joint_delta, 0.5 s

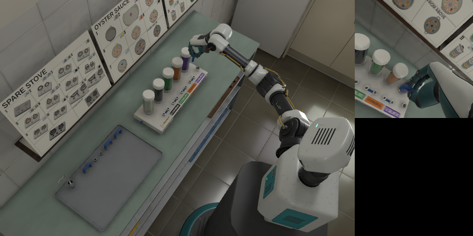R joints 24 62 72 56 -67 0, 467 -661 255, 0 0 -100, 96 -28 0, 5, tips 14 36 124, 23 57 125, 5 57 125, -10 43 56, -22 42 51. Torso joints 452. Base. Camera 337 449 1485, 8 -51 -86, -96 -28 8

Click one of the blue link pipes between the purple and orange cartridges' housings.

R489418387467603419495t502523490i498488495m500489494r500500500l500500500 B500500500
